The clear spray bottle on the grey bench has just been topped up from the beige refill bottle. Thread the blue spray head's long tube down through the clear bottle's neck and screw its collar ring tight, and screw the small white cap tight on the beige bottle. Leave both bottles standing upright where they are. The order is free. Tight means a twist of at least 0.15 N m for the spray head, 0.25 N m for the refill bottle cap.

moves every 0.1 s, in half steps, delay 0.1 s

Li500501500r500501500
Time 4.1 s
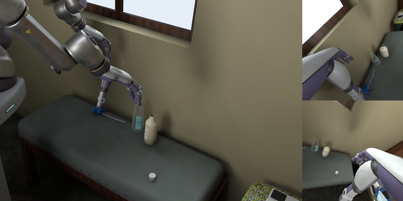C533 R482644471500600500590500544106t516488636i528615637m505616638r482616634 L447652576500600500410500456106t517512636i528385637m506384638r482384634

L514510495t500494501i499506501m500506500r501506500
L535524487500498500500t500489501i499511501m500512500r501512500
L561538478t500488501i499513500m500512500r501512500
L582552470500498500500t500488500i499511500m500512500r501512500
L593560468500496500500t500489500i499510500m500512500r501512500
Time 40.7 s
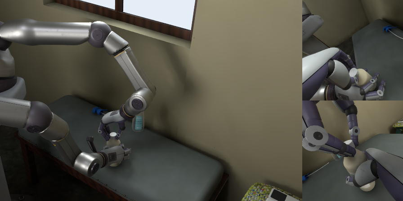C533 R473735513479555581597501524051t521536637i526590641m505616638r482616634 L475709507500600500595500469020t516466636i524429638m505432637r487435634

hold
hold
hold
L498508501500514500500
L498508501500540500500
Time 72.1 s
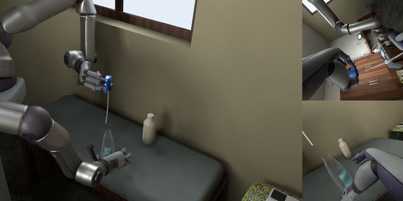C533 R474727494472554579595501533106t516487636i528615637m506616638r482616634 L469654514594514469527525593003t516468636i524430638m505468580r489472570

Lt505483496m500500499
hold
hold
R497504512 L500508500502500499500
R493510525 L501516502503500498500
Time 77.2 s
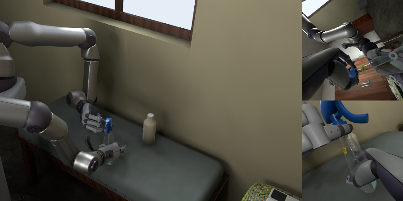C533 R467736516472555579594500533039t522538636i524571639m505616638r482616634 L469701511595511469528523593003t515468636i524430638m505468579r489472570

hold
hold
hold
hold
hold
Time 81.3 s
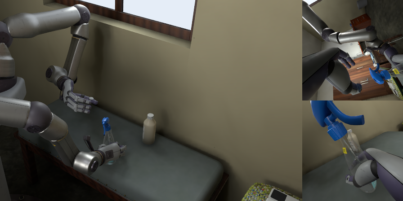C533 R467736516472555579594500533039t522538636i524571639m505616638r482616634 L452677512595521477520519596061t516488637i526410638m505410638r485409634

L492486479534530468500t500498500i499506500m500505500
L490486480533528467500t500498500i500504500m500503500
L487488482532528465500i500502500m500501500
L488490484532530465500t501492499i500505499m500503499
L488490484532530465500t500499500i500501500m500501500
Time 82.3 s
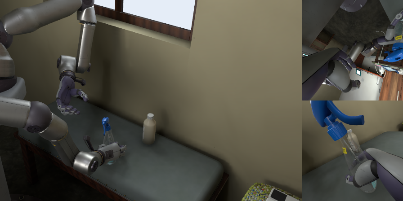C533 R467736516472555579594500533039t522538636i524571639m506616638r482616634 L443669501568489427551436558042t516477637i525420638m506419638r485418634

L485498493525532462500
L486498495525532462500
L488498497523532464500
L488500497520532463500
L487502499522534462500
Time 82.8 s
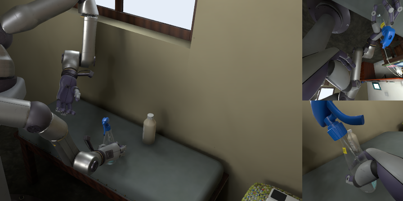C533 R467736516472555579594500533039t522538636i524571639m505616638r482616634 L438669498538488408536411526042t516478637i525419638m506419638r485418634

L488502501522534462500
L490502503520536463500
L490504503519536464500
L492506506520534463500
L493506507519536464500
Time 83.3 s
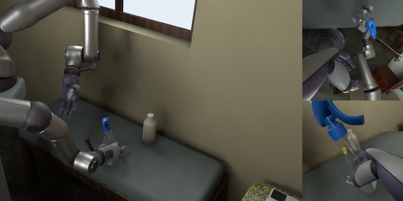C533 R467736516472555579594500533039t522538636i524571639m506616638r482616634 L434670498506498400509400502042t516478637i525419638m505419638r485418634

L493506507519536464500
L496508508519536464500
L498508511517538466500
L502508513517538466500
L505508514517538466500
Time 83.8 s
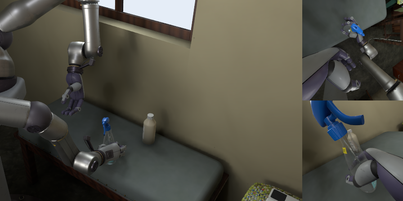C533 R467736516472555579594500533039t522538636i524571639m506616638r482616634 L431673502471522407469406488042t516478637i525419638m506419638r485418634

L508508514519538464500
L513508515522536465500
L522506514524534465500
L533504515527532466500
L547500513532528465500
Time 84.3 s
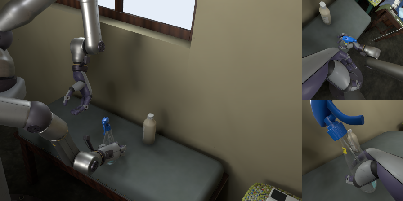C533 R467736516472555579594500533039t522538636i524571639m506616638r482616634 L434676507454552428435425487042t516478637i525419638m505419638r485418634

L562494507535518463500
L571486503535512460500
L576478500535510460500
L574474496535512460500
L567470494532520462500
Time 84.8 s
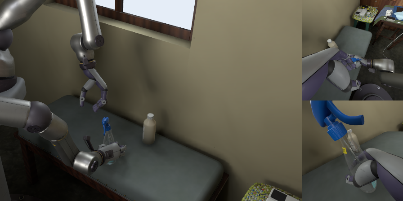C533 R467736516472555579594500533039t522538636i524571639m506616638r482616634 L453675509469585458411458481042t516478637i525419638m505419638r485418634

L557470494529528465500
L547472493528532467500
L541474492529536469500
L539474492529538472500
L530504493524532478500
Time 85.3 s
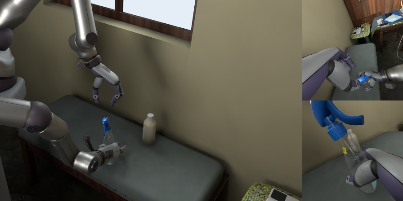C533 R467736516472555579594500533039t522538636i524571639m505616638r482616634 L468668509492599490400492503042t516478637i525419638m506419638r485418634

L518554497513518488500
L508582497505508494500
L502574499
L497548500
L498522501500500500500
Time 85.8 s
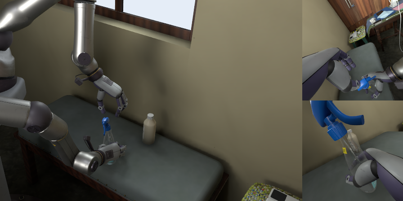C533 R467736516473555579594500533039t522538636i524571639m506616638r482616634 L472681509500600500401500515042t516478637i525419638m506419638r485418634

hold
hold
hold
L492502503499496498500
L486506508498494497500
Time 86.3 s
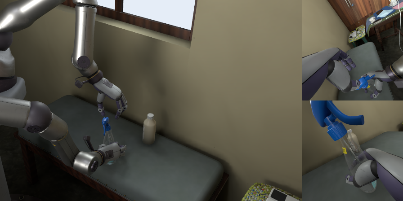C533 R467736516472555579594500533039t522538636i524571639m506616638r482616634 L472683509500600500401500515042t516478637i525419638m506419638r485418634

L480510510495490494500
L475512510496488491500
L478516511497490492500
L486522508496492495500
L494528502
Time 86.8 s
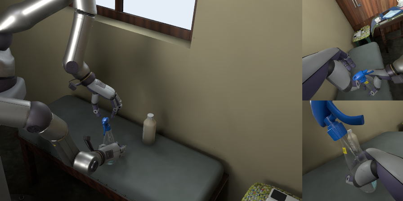C533 R467736516472555579594500533039t522538636i524571639m506616638r482616634 L467686511507600497400507506042t516478637i525419638m506419638r485418634

L502528499
L503522498
L502516499
L502508499
hold
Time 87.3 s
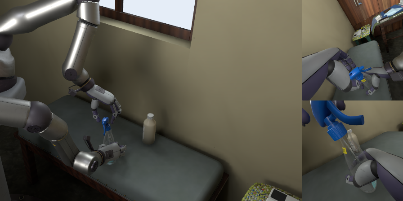C533 R467736516473555579594500533039t522538636i524571639m506616638r482616634 L467692511507600496400507505042t516478637i525419638m506419638r485418634

hold
hold
Lt500495500i499506500m500505500r501506500
hold
Lt500495500i499506500m500505500r501506500
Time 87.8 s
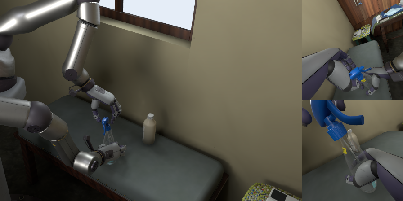C533 R467736516472555579594500533039t522538636i524571639m505616638r482616634 L467692511507600496400507505037t517475637i525422638m505422638r486421634

Lt500496500i499506500m500505500r501506500
Lt500496500i499506500m500505500r501506500
Lt500496500i499506500m500505500r501506500
Lt500496500i499506500m500505500r501506500
Lt500496500i499506500m500505500r501506500
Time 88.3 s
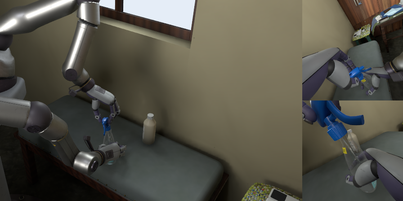C533 R467736516472555579594500533039t522538636i524571639m505616638r482616634 L467692511507600496400507505022t517469637i524432638m505430638r487431634

Lt500495500i499506500m500505500r501506500
Lt500500499i500501500m500506500r501506500
Lt500491498i499506498m500502499
Lt502476492i499515494m500506497
Lt504462484i498522490m500509494
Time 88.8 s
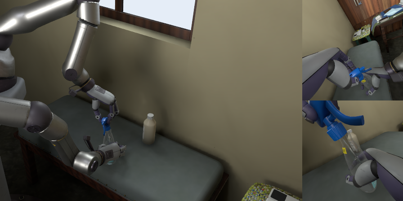C533 R467736516473555579594500533039t522538636i524571639m506616638r482616634 L467692511507600496400507505017t517468637i524435639m506435639r487439634

Lt505460481i498525488m500512493
Lt505460481i498526488m500514493r500502500
Lt505462482
hold
hold
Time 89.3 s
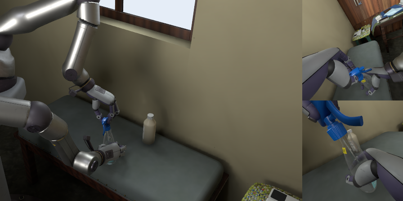C533 R467736516473555579595500533039t522538636i524571639m505616638r482616634 L467692511507600496400508505014t516464636i524435639m506433638r488441634

L502496499504500502500
L505494494508500504500
L508496487514500509500
L510498483519498513500
L512498482521498512500
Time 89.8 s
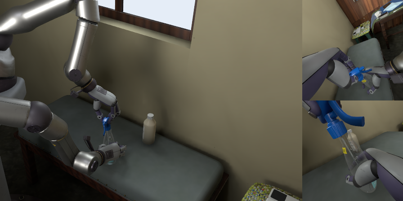C533 R467736516473555579595500533039t522538636i524571639m505616638r482616634 L468691510502600504400502505014t516464636i524435639m506433638r488441634

L510498483521500512500
L507500485515500511500
L506500488510498507500
L504500495505500504500
Lt506463483
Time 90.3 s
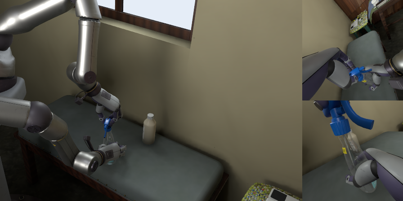C533 R467736516473555579594500533039t522538636i524571639m505616638r482616634 L470691506494598519400493503014t516464636i524435639m505433638r488441634

hold
L500500500
hold
hold
L500502500
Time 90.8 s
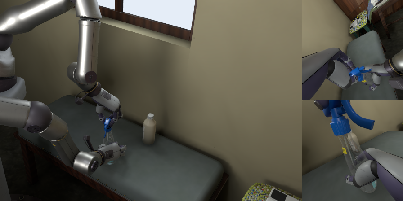C533 R467736516473555579594500533039t522538636i524571639m506616638r482616634 L470691506493598519400492504014t516464636i524435639m505433638r488441634

L500506500
L500506500
L500506500
R500500500 L500500500
hold
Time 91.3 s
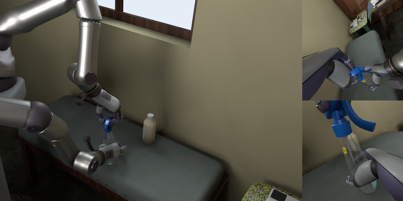C533 R467736516472555579594500533039t522538636i524571639m505616638r482616634 L470692506493598519400493504014t516464636i524435639m505433638r488442634

hold
hold
hold
hold
hold
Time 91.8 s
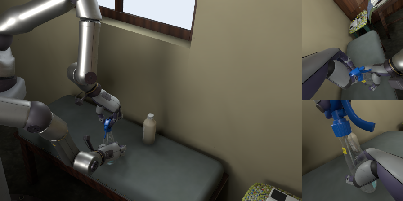C533 R467736516472555579594500533039t522538636i524571639m505616638r482616634 L470692506493598519400493504014t516464636i524435639m506433638r488441634

L500498503t507463483i498527487m500515493
L499498506
L500500507
hold
L501500504
hold
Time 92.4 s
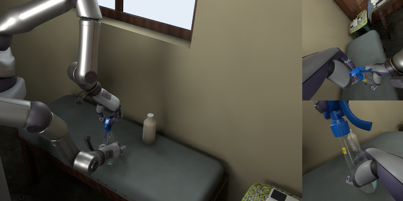C533 R467736517472555579594500533039t522538636i524571639m506616638r482616634 L470691508493598518400493504014t517464636i524435639m505433638r488442634

hold
hold
L500502500500498500500
hold
L501504502498498501500
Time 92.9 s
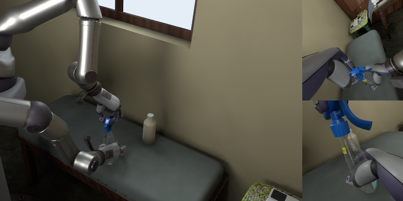C533 R467736517472555579594500533039t522538636i524571639m506616638r482616634 L470692508493598518400493503014t517464636i524435638m506434638r488442634

L501504504496498501500
L499502506493500500500
L499502506491500501500
L501502504493502500500
L500504503497508500500
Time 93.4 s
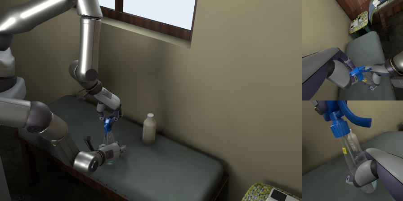C533 R467736516472555579594500533039t522538636i524571639m506616638r482616634 L470692509492599512400492503014t517464636i524435638m505434638r488442634

L498504501500512500500
L498502501500514500500
L500502500500514500500
L500504500500514500500
L498504501500514500500
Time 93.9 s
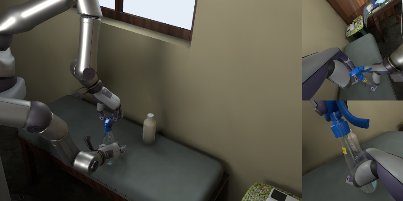C533 R467736516472555579594500533039t522538636i524571639m506616638r482616634 L470692509494599513401492514014t517464636i524435638m505434638r488442634

L497504500500514500500
L497504500501514502500
L498504501501514502500
L498502501498514501500
L497502500498514501500
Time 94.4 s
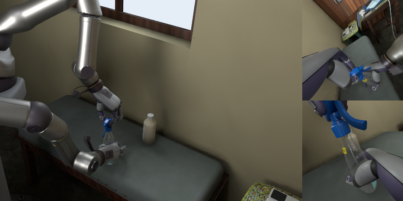C533 R467736516472555579594500533039t522538636i524571639m506616638r482616634 L470692509496599513404492527014t518465636i524435638m505434638r488442634

L499504498500514500500
L500504500500514500500
L498504501500514500500
L497502500500514500500
L497502500501516502500
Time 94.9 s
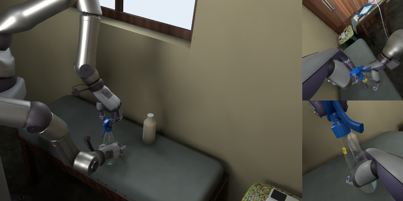C533 R467736516472555579594500533039t522538636i524571639m505616638r482616634 L470692508498599514408493539013t518465636i524435638m505435638r488442634

L498504501501514502500
L498504501500514500500
L498502501498514501500t503462483i498528487
L498502501498514501500
L500502500500514500500
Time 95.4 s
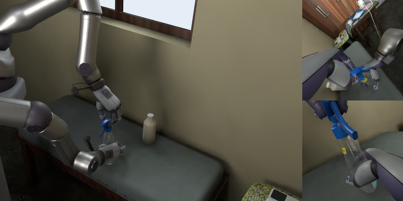C533 R467736517473555579594500533039t522538636i524571639m506616638r482616634 L469692509499599514415492551014t518465636i524435639m506435638r488442634

L499502498500514500500
L497504500500514500500
L498504501500510500500
hold
L498502501500502500500
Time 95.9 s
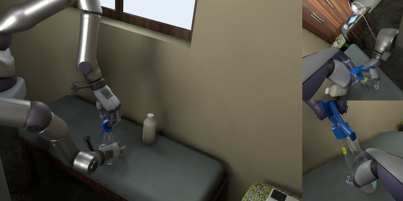C533 R467736516473555579595500532039t522538636i524571639m506616638r482616634 L469692509501599514420492560013t519465636i524435639m506435637r488442634

hold
hold
L500504500500496503500t501462483m500512494
L503506500496488505500
L504508502494482505500
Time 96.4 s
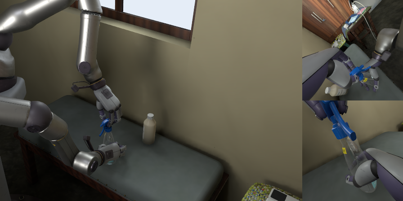C533 R467736516473555579595500532039t522538636i524571639m505616638r482616634 L469692508500599513419492558013t519465636i524435639m506435637r488442634

L502508503494480505500
L502504503494482505500
L501504502494482505500
L501506502495482504500
L500506500498482501500
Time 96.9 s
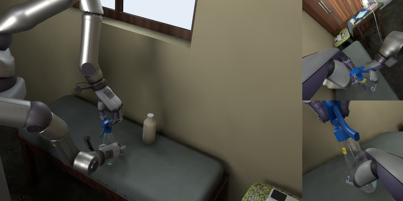C533 R467736516473555579595500533039t522538636i524571639m505616638r482616634 L470694509494600506411492544014t517465636i524435639m505434638r488442634

L500506500500484500500
L500508500
L500510500
L499508498
L497508500
